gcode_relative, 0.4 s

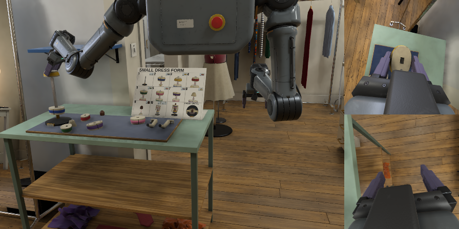R 428 -220 923, 50 0 -87, 0 -100 0, 94. L 401 829 1094, 10 60 -79, 99 -8 7, 54. Base. Camera -1028 -98 1327, 94 19 -30, 19 -98 -4

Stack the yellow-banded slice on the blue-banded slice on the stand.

T2 G91 G1 X0.1 Y0.1 Z-51.5 A0.0 B0.0 C0.0 S44.5
